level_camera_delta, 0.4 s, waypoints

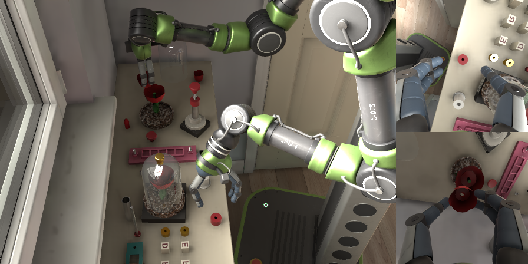R -172 882 1045, 0 100 -2, 31 -2 -95, 43, tips 0 -30 145, 12 30 146, -12 30 147. L 43 962 641, 8 95 -29, -97 0 -26, 71, tips 0 45 145, 12 -44 147, -12 -44 147. Base. Camera 1795, 0 74 67, 100 1 0

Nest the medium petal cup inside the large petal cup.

R524519487500500500485t500509498i500493498m500494499 L500500500500500500501t500500500i500500500m500500500 B500500500
